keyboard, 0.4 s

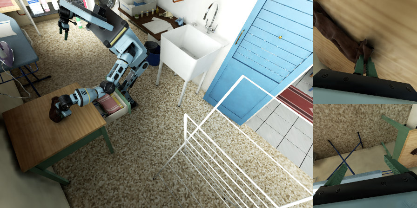R -761 844 1315, -32 91 -26, 63 0 -78, 110. L -615 1064 611, -45 89 -3, 70 34 -63, 9. Base. Camera 1806, 8 81 59, 100 -10 0

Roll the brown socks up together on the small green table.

L> a7 r14 w6 k7 e3 l8 x3
